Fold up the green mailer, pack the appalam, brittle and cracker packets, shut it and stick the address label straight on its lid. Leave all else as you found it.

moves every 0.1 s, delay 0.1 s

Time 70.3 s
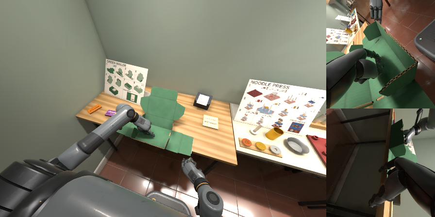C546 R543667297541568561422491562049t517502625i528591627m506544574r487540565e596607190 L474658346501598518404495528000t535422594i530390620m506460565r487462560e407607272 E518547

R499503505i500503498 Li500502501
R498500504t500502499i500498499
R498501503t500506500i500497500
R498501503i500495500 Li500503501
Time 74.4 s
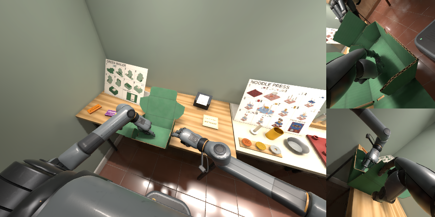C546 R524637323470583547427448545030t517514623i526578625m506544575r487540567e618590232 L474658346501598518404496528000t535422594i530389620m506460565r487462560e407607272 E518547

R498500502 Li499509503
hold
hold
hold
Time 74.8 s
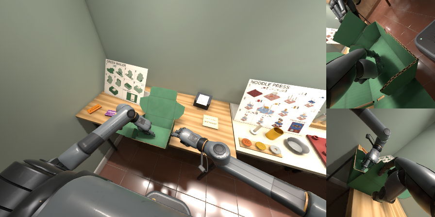C546 R523637323470583547427448545030t517514623i526578625m506544575r487540567e618590233 L474658346501598518404496528000t535422594i530389620m506460565r487462560e407607272 E518547

R492499508496496500500i500501501
R485497515493493500500
R482499516492493501500 L497510500
R482504513492494501500 Li499509503
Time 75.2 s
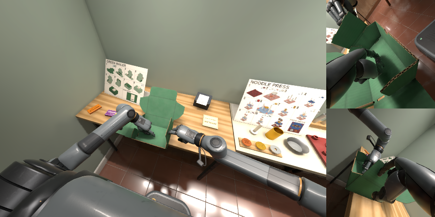C546 R519636327467585540425451543030t517514623i526578625m506544575r487540567e618586241 L474658346501598518404495528000t535422594i530390620m506460565r487462560e406607272 E518547

R482508510495496500500i500502500
R484511507498499499500
R490509504
R496505502499500499500
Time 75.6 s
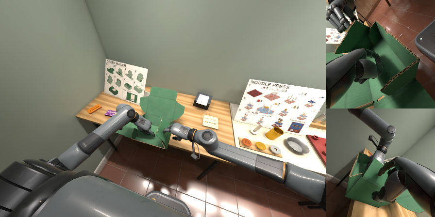C546 R512639330465588533423453543031t517514623i526579625m506544575r487540567e614585252 L474658346501598518404496528000t535422594i530390620m506460565r487462560e407607272 E518547

hold
R500502501500500499500
hold
Ri500499499
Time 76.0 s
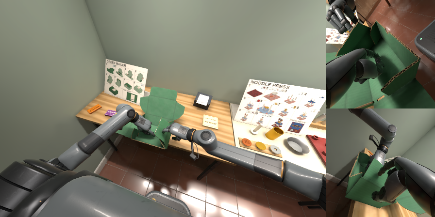C546 R512640330466588533423453543031t517514623i526579625m506544575r487540567e614584254 L474658346501598518404496528000t535422594i530390620m506460565r487462560e407607272 E518547

L497507499
L495492498498495503500i499510504
L492476497494490501500
L490470500491489497500i500501500
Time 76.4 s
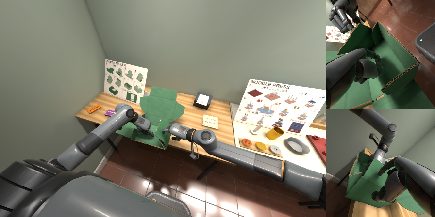C547 R512640329465588533423453543030t517514623i526579624m506544575r487540567e614584253 L473655345499599515403496523000t535422594i529397623m506460565r487462560e406607271 E518547

L487475501488491494500i501495498
Ri500500501 L486481503486492492500i501493497
L486485505485492492500i501494498
L487489505485492492500
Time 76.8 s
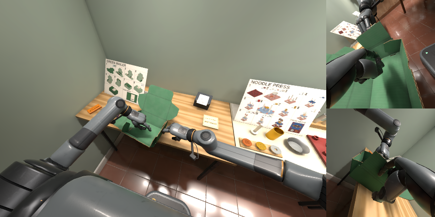C547 R512640329466588533422454543030t517514623i526578625m506544575r487540567e614584253 L467644345510599494401510507000t535422594i529392621m506460565r487462560e404605272 E518547

L489491504485491492500
L490494502486490492500
L491496502486490492500
L492498502486490492500
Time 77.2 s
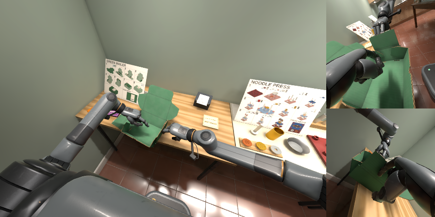C547 R512640329466588533422454543030t517514623i526578625m506544575r487540567e614584253 L464641345522595478402521492000t535422594i529390621m506460565r487462560e405605273 E518547

L492498503486490492500
L492499503486490492500
L493499502486490492500
L494500502486490493500
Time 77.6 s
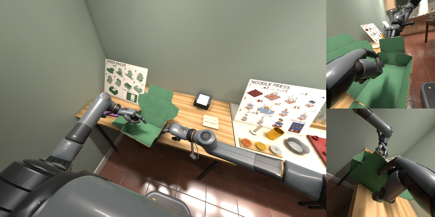C547 R512640329466588533422454543030t517514623i526578625m506544575r487540567e614584253 L461640346538585463408529473000t535422594i529390621m506460565r487462560e406606273 E518547

L495500503486490493500
L496500503486490492500
L496500503486490492500
L497500503486490493500
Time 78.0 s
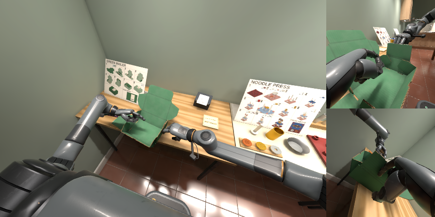C547 R512640329466588533422454543030t517514623i526578625m506544575r487540567e614584253 L459639347553570452417531453000t535422594i529390621m506460565r487462560e408607273 E518547

L499499503486489493500
L500500502487489492500
L500500502487490492500
L502499503486490492500
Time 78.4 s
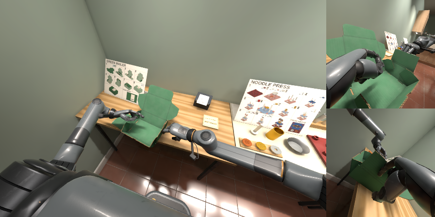C547 R512640329466588533422454543030t517514623i526578625m506544575r487540567e614584253 L459639348568553449429528435000t535422594i529390621m506460565r487462560e409609271 E518547

L502499503486490493500
L503499503486490492500
L504500503486489492500
L504500503486490492500
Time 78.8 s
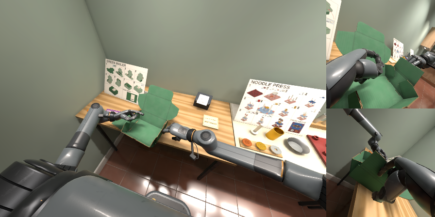C547 R512640329466588533422454543030t517514623i526578625m506544575r487540567e614584253 L461637350581533451443520420000t535422594i529390621m506460565r487462560e411611269 E518547

L504500502486490493500
L504499502487489493500
L504500502487489492500
L503502501486490492500
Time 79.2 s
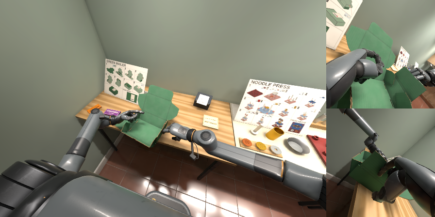C547 R512640329466588533422454543030t517514623i526578625m506544575r487540567e614584253 L463637351590514459458507410000t535422594i529390621m506460565r487462560e413613263 E518547

L502502500487490492500
L501503500489492494500
L501503499492494496500
L501502500496497498500
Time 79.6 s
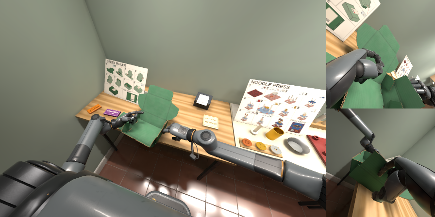C547 R512640329466588533422454543030t517514623i526578625m506544575r487540567e614584253 L464637352595498470470494405000t535422594i529390621m506460565r487462560e415615257 E518547

L500501500
hold
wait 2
L500500499
hold
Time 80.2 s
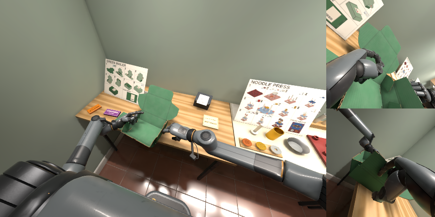C547 R512640329466588533422454543030t517514623i526578625m506544575r487540567e614584253 L464637352596497472472492404000t535422594i529390621m506460565r487462560e415616256 E518547

L500499499
hold
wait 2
Lt500502503
Lt499516515i500501501m500500502
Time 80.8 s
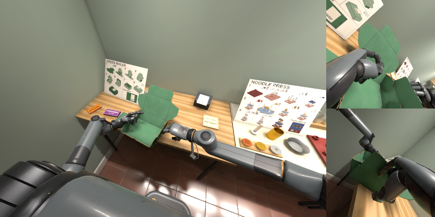C547 R512640329466588533422454543030t517514623i526578625m506544575r487540567e614584253 L464637351596497472472492404000t535422594i529390621m506460565r487462560e415616256 E518547

Lt494544529i500503502m500499505r500499502
Lt489565527i500504502m500499506r500499504
Lt487565514i500504502m500497507r500498506
Ri500500499 Lt488543501i500502501m500498505
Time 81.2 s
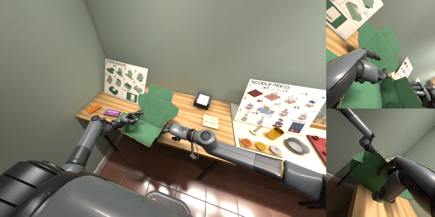C547 R512640329466588533422454543030t517514623i526578625m506544575r487540567e614584253 L464637351596497472472492404020t530463623i529393623m506459569r487462562e415616256 E518547

Lt492526496m500498504r500499503
Lt496514496
Ri500501500
Ri500501501
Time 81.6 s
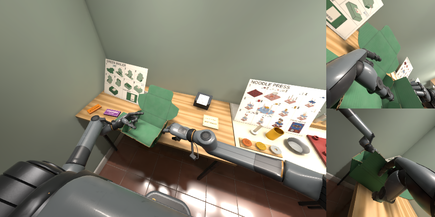C547 R512640329466588533422454543030t517514623i526577624m506544575r487540567e614584253 L464637351596497472472492404067t518509623i529395624m506456575r487460566e415616256 E518547

hold
hold
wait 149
L498487501500501501500
L495475504501502503500
